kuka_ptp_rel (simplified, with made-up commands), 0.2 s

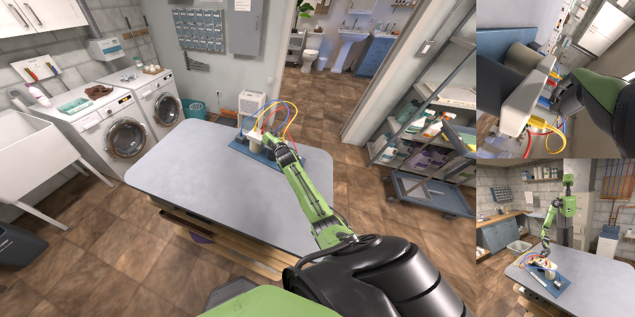R joints 13 30 85 -16 -54, 658 -432 170, 68 -73 -13, 74 68 5, 0, tips 15 39 124, 23 55 123, 7 54 126, -10 43 56. Torso joints 803. Base. Head -21 47. Camera 124 -28 678, 63 -24 -73, -36 -93 0

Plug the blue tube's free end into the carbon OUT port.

GRIP(0.0)
SET_thumb({thumb_x -6.2, thumb_y -37.6, thumb_z 26.3})
SET_index({index_x 3.7, index_y 26.3, index_z 9.9})
SET_middle({middle_x 2.4, middle_y 31.2, middle_z 14.1})
SET_ring({ring_x 0.0, ring_y -0.2, ring_z 3.9})
